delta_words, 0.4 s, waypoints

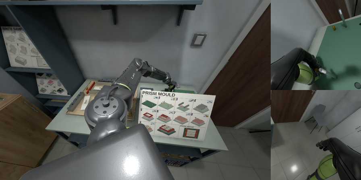R 436 222 -303, 0 100 0, 91 0 42, 96, tips 15 -12 123, 21 106 124, 4 106 125, -13 107 122, -28 104 102. L 331 582 620, 5 100 7, -80 8 -59, 2, tips 15 -37 124, 24 -54 125, 6 -54 126, -10 -43 56, -22 -42 51. Base. Head 66 43. Camera 1432, 0 68 73, 100 0 0

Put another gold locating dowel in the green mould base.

R right 0 L right 1 down 2 near 1 close 2t499489497i498505498m500507496r500500500l500500500
